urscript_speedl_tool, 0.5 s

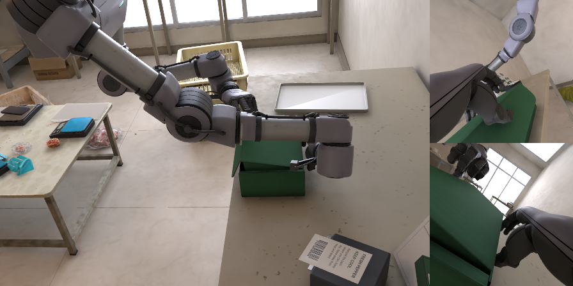R 167 664 914, -6 86 50, 5 -50 87, 55, tips 15 12 125, 24 81 125, 5 82 125, -11 40 66, -27 38 60. L -5 597 965, 13 68 -72, -31 72 62, 49, tips 17 -13 124, 23 -78 125, 5 -78 125, -11 -40 66, -27 -38 59. Base. Camera 1512, -7 54 84, 99 13 0

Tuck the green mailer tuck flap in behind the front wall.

speedl(in_tool([0.000, 0.000, 0.000, 0.00, 0.00, 0.00]), a=5) # right
rq_move(107) # right
set_thumb([0.000, 0.000, 0.000]) # right
set_index([0.000, 0.000, 0.000]) # right
set_middle([0.000, 0.000, 0.000]) # right
set_ring([0.000, 0.000, 0.000]) # right
set_little([0.000, 0.000, 0.000]) # right
speedl(in_tool([-0.023, -0.062, -0.037, 0.00, 0.00, 0.00]), a=5) # left
rq_move(137) # left
set_thumb([-0.003, -0.005, 0.001]) # left
set_index([0.000, 0.000, 0.000]) # left
set_middle([0.000, 0.000, 0.000]) # left
set_ring([0.000, 0.000, 0.000]) # left
set_little([0.000, 0.000, 0.000]) # left
set_base([0.000, 0.000, 0.000])
